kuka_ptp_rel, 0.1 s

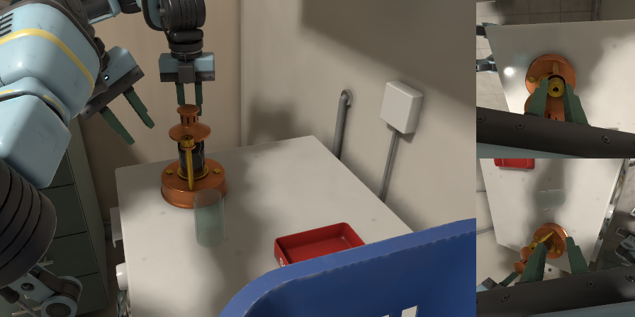R joints 118 34 -67 129 -96 100 148, 418 -92 239, 39 16 -91, -74 -53 -41, 32. L joints 131 30 -97 100 -76 89 158, 493 120 173, 0 0 -100, 100 -1 0, 24. Torso joints 419. Base. Camera 553 -681 537, 5 85 -52, 100 -6 -1

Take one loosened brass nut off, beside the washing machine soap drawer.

L: PTP_REL {A1 0.24, A2 0.04, A3 0.22, A4 0.01, A5 0.24, A6 0.30, A7 0.02}
L: GRIP(12.7)
